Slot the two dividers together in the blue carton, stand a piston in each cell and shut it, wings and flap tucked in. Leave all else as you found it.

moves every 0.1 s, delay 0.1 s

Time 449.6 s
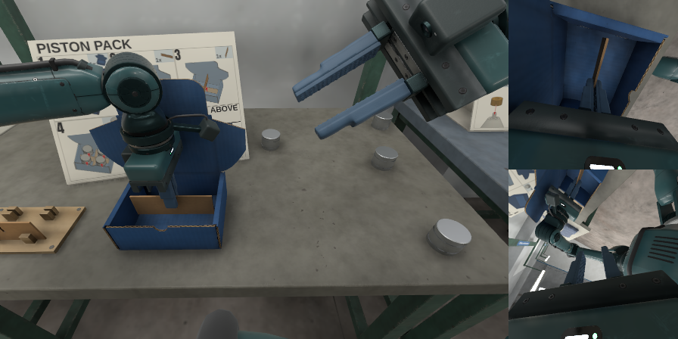C540 R512526300415552488546559433030e622527282 L463583324500600500501500400002e396526288 E493540

L500507500
L500504500
hold
hold
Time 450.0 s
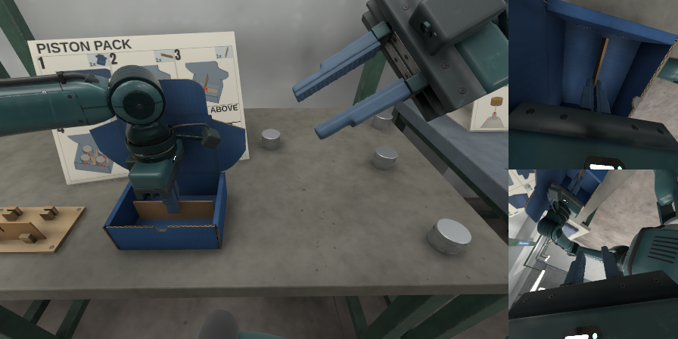C540 R512526300415552488546559433030e622527282 L463586324500600500501500400002e396528289 E493540

L500500500500499500514
hold
hold
hold
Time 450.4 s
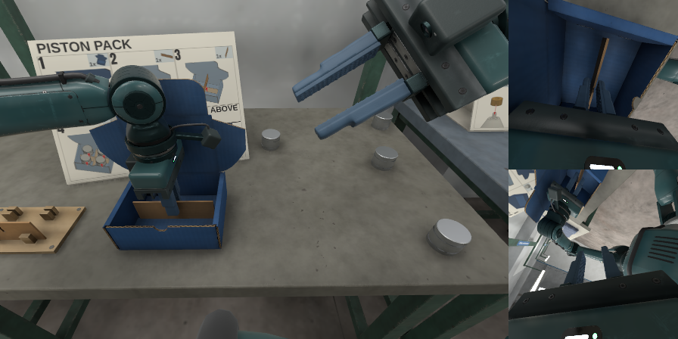C540 R512526300415552488546559433030e622527282 L463586324500600500502500400016e396528289 E493540

hold
L500496500
L500491500
L500484499
L498478497
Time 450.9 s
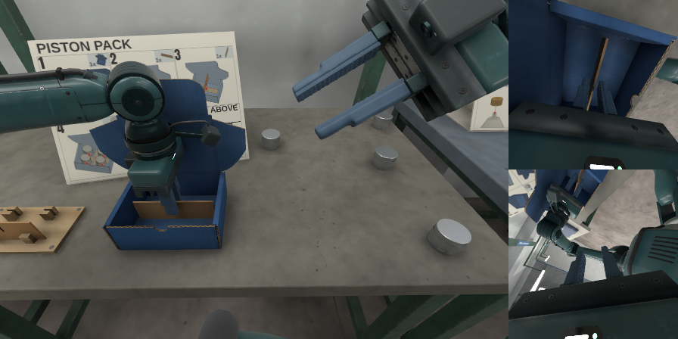C540 R512526300415552488546559433030e622527282 L463584324500600500502500400016e396527289 E493540

L493473494
L485472491e488486486
L473478490e480490479
L462485489e473498473
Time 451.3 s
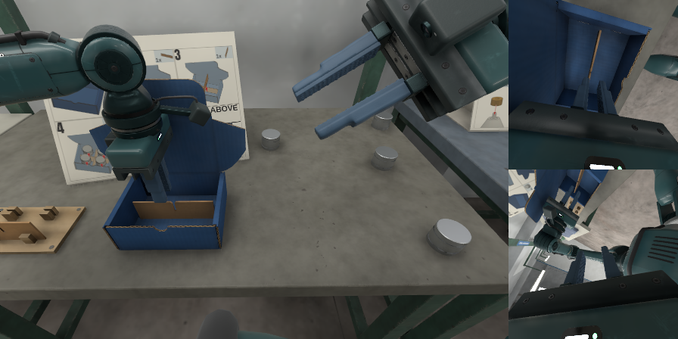C540 R512526300415552488546559433030e622527282 L459573321500600500502500400016e393522285 E493540

L456493490e471505470
L453497492500500500514e472508468
L451500494e474509467
L451501495
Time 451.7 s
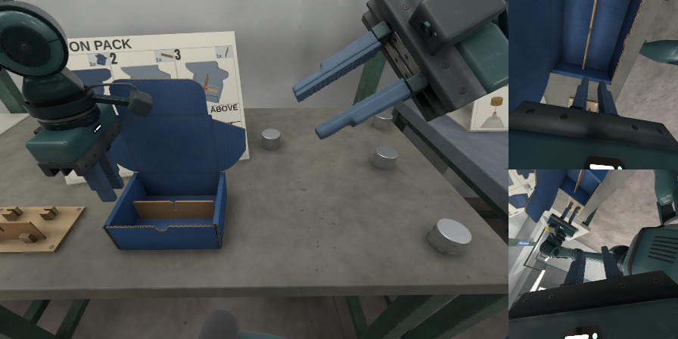C540 R512526300415552488546559433030e622527282 L441568317500600500502500400022e381523272 E493540

L451502494
L452502494
L451501494
L451501495
